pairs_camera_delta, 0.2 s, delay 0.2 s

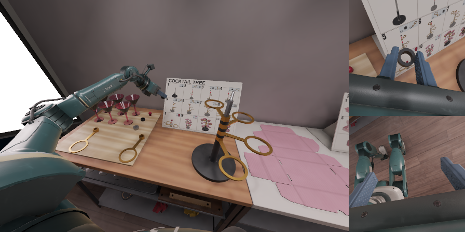R 305 172 86, 0 83 56, 90 24 -35, 110. L -64 -117 643, 59 29 75, 60 46 -65, 28. Base. Head 25 34. Camera 496, 0 -83 -56

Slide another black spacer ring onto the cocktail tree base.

L: position x=+46 y=-3 z=-93 rotation rx=-0.4 ry=+13.1 rz=+9.1 grip=-28 | base forward=+0 left=+0 turn_left=+0.0
